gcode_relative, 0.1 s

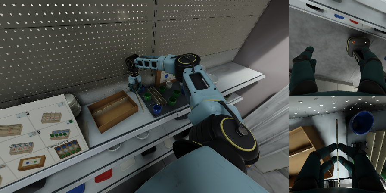R 567 -373 87, 0 -1 -100, -39 -92 1, 0, tips 18 -8 130, 19 6 131, -19 7 131, -19 -7 130. L 342 440 124, 0 0 -100, 0 -100 0, 112, tips 19 66 131, 19 -66 131, -19 -66 131, -19 66 131. Base. Head -42 43. Camera 115 -55 545, 54 -49 -69, -67 -74 0

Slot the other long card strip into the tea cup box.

T1 G91 G1 X-2.0 Y6.9 Z10.9 A0.3 B0.3 C-4.3 S0.0
